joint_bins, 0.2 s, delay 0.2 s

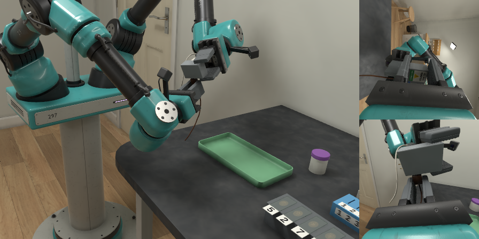R joints -5 63 72 85 95 36, 655 47 194, -21 92 33, 96 14 22, 17. L joints -5 35 114 -77 -43 98, 687 48 256, 44 -86 -28, -14 -37 92, 39. Camera 1279 -539 478, -69 60 -40, 64 77 4

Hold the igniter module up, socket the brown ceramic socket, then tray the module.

128 126 129 128 128 129 0 128 128 128 128 128 128 2
